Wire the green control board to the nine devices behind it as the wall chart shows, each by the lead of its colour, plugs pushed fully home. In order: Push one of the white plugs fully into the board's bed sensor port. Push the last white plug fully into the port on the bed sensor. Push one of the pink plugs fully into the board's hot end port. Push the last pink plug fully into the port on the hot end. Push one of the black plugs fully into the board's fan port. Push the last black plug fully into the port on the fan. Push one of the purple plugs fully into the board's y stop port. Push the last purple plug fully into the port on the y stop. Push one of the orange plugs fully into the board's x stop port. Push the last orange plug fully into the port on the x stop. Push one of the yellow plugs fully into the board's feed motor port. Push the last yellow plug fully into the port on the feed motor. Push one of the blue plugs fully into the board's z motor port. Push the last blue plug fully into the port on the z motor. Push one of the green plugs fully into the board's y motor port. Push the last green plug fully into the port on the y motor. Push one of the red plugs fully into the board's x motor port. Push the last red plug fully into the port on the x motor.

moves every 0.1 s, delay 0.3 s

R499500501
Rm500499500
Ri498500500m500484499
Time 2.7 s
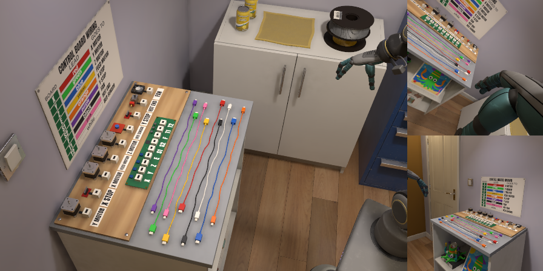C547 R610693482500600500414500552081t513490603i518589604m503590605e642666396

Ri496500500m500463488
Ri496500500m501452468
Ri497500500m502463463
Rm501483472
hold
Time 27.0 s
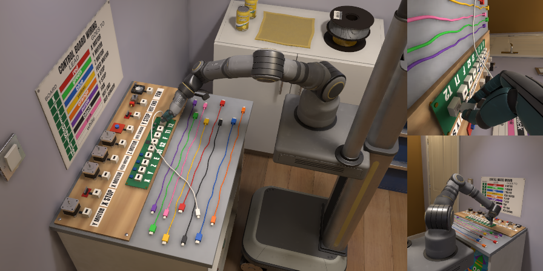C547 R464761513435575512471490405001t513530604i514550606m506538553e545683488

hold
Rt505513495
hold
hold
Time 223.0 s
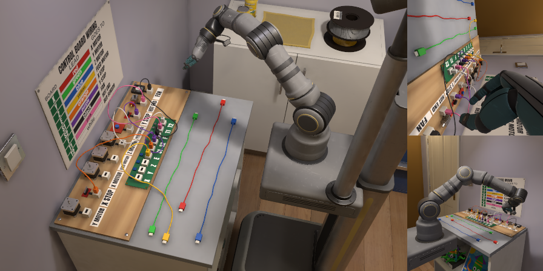C547 R486732558438577511475493403010t513523604i513555605m505537562e545673507

hold
hold
hold
hold
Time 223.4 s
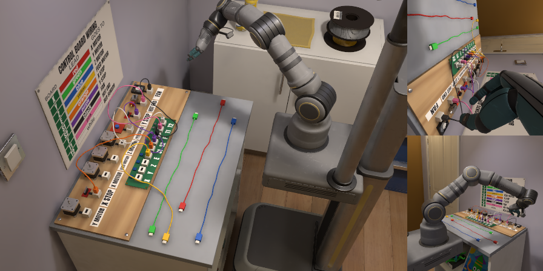C547 R487732565438577511475493403010t513523604i513555605m505537562e547673515

hold
hold
hold
R498500482496504497500t500497500i500503500
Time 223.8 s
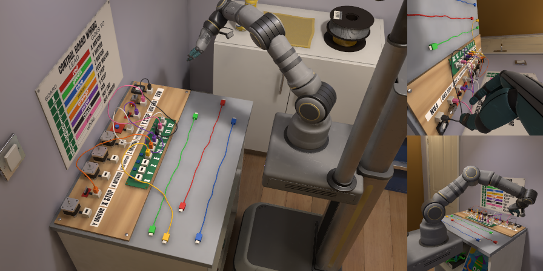C547 R487732564438577511475494403010t513523604i513555605m505537562e547673515

R496500462491507494500
R494500442486511491500i500503500
R494500432483513489500
R493501427482515488500
R493501425481515488500
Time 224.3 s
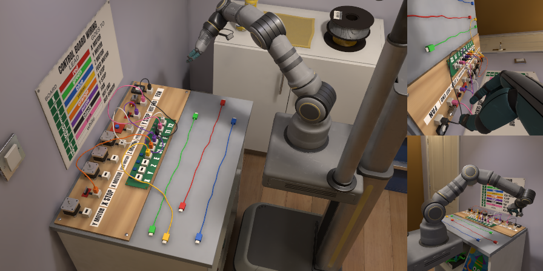C547 R486732555442581509469488406014t513521604i513558605m505537562e548668509

R493501424481515488500
R493501424481515488500
R493501424481515488500
R493501424481514488500
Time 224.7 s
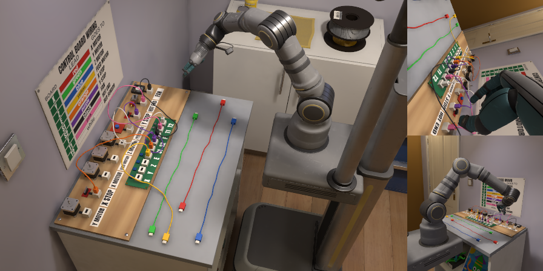C547 R484733535452588502454477415015t513520604i513558605m505537562e554660497

R494501424481514488500
R494501424481515488500
R494501424481515488500
R494501424481515488500
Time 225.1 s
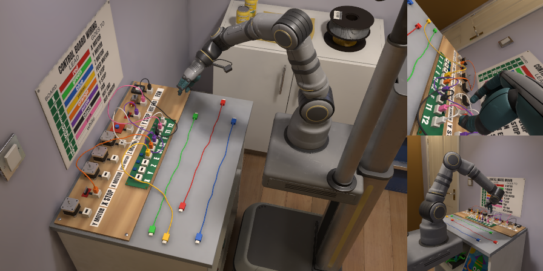C547 R482733508464593489435467431015t513520604i513558605m505537562e562655490

R494502425481515488500
R494502425481515488500
R494502425482515488500
R494502425482515488500
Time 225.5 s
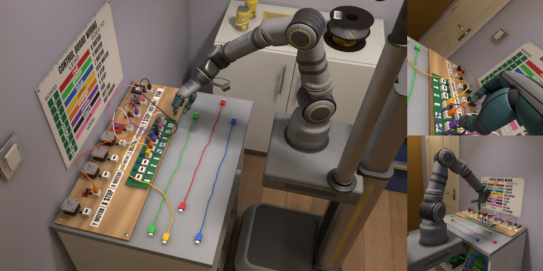C547 R480734483473593475421464451015t513520604i513558605m505537562e569652486

R494502425481515488500
R494502426481515488500
R494502426481515488500
R494503426481515488500
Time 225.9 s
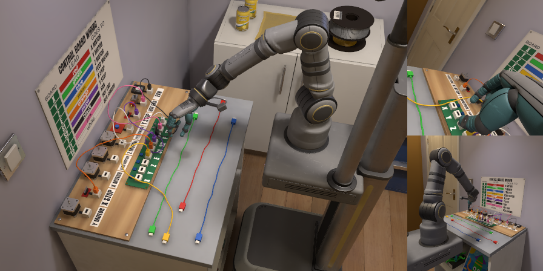C547 R478734462479590463411467469015t513520604i513558605m505537562e570652483

R494509426481515488500
R495517429481515488500e480512467
R496532437482516488500
R497546447482516488500
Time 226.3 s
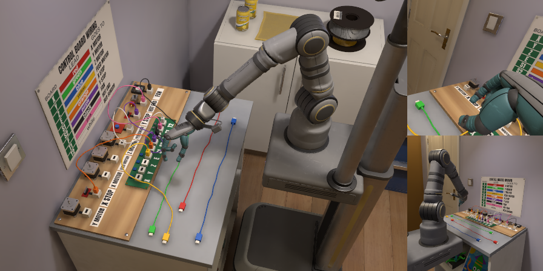C547 R476735435483582446403476493015t513520604i513558605m505537562e566653477

R497559458482516489500
R497565467482515490500
R497560476486512492500
R498549483490508495500
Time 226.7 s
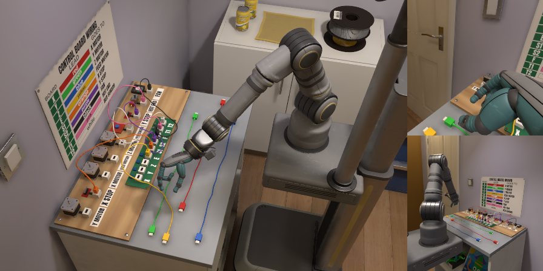C547 R475745417484574435401488510015t513520604i513558605m505537562e557660465

R499532490495505497500
R499517496
hold
hold
